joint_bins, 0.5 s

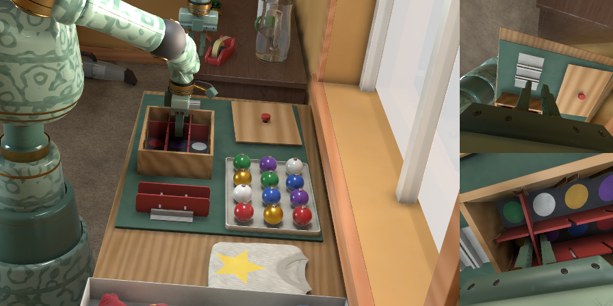R joints 68 -6 -115 57 -121 69 69, 417 37 807, 0 -1 -100, -29 -96 1, 17. L joints 89 37 -111 83 -113 78 -83, 508 241 957, 0 0 -100, 96 -29 0, 20. Torso joints 433. Base. Camera -31 -1631 1768, 29 81 -51, 95 -29 9

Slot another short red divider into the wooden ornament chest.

133 131 128 137 128 131 131 47 128 128 128 128 128 128 128 47 128 128 128 128
